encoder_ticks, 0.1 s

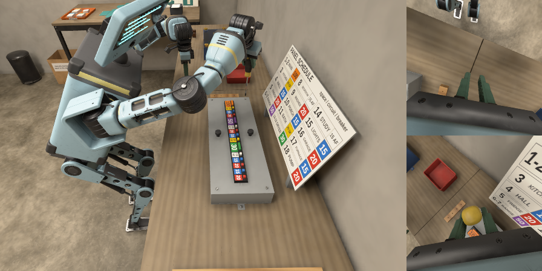R joints 138 13 -69 56 91 -89 -1, 675 -49 1106, 33 37 -87, 74 -67 -1, 32. L joints 139 45 -83 119 109 -100 -104, 420 180 973, -1 0 -100, 2 100 0, 20. Torso joints 312. Base. Camera 350 -949 1565, 10 73 -68, 99 -15 -2
3623,2195,1261,2687,3078,1039,2032,32,3634,2560,1099,3407,3293,909,862,20,312,0,0,2048

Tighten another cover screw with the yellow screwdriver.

3623,2195,1262,2685,3076,1042,2026,23,3634,2560,1099,3408,3293,909,862,20,312,0,0,2048
